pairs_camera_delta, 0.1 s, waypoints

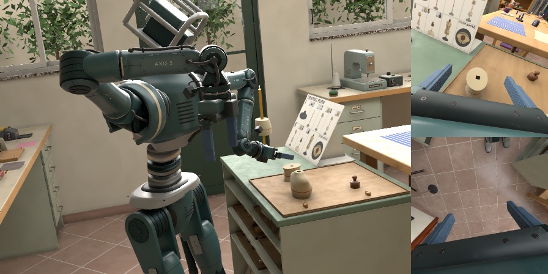R 39 26 1133, 11 97 24, 47 -26 84, 110. L 318 72 2023, 83 15 54, 51 17 -84, 110. Base. Camera 714, -11 -97 -24

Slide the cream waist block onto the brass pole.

R: position x=+0 y=+0 z=+0 | L: position x=+8 y=+10 z=+5 rotation rx=-0.1 ry=-0.6 rz=-0.1 | base forward=+0 left=+0 turn_left=+0.0
